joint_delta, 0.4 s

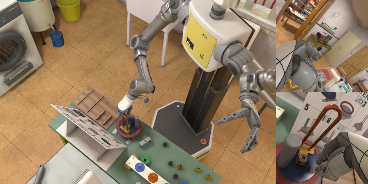R joints 27 22 -64 102 2 -77 66, 533 -21 906, -6 -1 -100, 99 14 -6, 5, tips 16 38 135, 24 57 131, 6 61 130, -11 44 72. L joints -13 78 69 144 -133 106 -44, 397 520 1517, 97 9 -22, 10 -99 5, 104, tips 9 10 133, 25 -112 135, 6 -113 135, -11 -113 131. Torso joints 931. Base. Camera 890 696 2363, -29 -47 -83, -87 48 3

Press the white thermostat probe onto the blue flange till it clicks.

R508505513543512458491508t499494499i501508501m500507501r500499499 L500499501501500500500500 B500500500
